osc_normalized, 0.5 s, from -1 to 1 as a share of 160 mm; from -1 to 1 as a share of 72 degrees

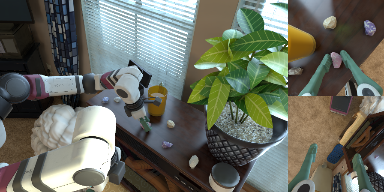R 526 33 1269, 0 0 -100, 0 100 0, 100. L 486 407 1098, 31 19 -93, 53 -85 0, 27. Camera 684 -170 1769, -26 71 -65, 93 37 3

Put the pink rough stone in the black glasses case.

[0.000, -0.001, 0.000, 0.000, 0.000, 0.000, -1.00, -0.221, 0.124, 0.346, -0.040, 0.046, 0.051, 0.99]
